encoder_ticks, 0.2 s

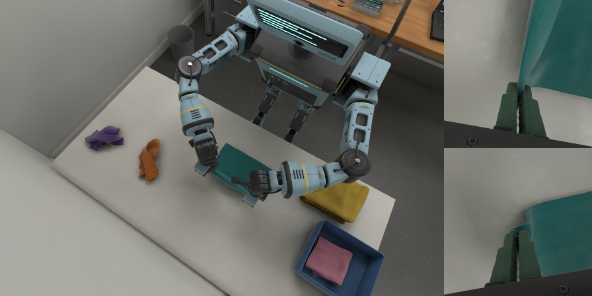R joints 125 17 -106 72 -80 79 -37, 601 -99 874, 0 0 -100, -100 0 0, 5. L joints 117 22 -93 74 89 -87 -37, 599 120 874, 0 0 -100, -100 -1 0, 5. Torso joints 379. Base. Camera 877 145 1898, -35 -22 -91, -55 83 1
3472,2242,845,2863,1138,2944,1626,5,3385,2293,995,2893,3065,1062,1631,5,379,0,0,2048

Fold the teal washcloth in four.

3490,2261,839,2915,1145,2942,1656,0,3392,2312,999,2944,3072,1051,1661,0,380,0,0,2048
